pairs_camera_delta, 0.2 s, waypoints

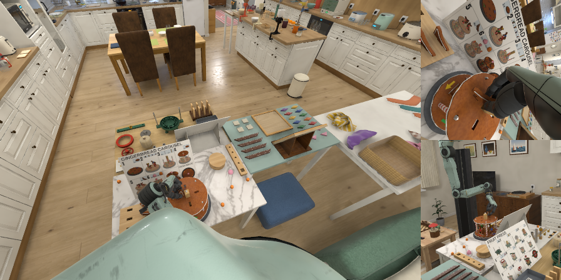R -164 284 853, 51 59 63, -32 -55 77, 4, tips 20 45 148, 30 68 150, 8 68 149, -13 52 67. Base. Head 54 50. Camera 1038, 0 -64 -77

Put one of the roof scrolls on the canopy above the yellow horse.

position x=+0 y=+3 z=+3 rotation rx=+0.1 ry=-0.1 rz=+0.0 grip=-4 thumb thumb_x=+3 thumb_y=+26 thumb_z=-11 index index_x=-2 index_y=-14 index_z=-6 middle middle_x=-1 middle_y=-13 middle_z=-7 ring ring_x=+0 ring_y=+0 ring_z=+0 | base forward=+0 left=+0 turn_left=+0.0
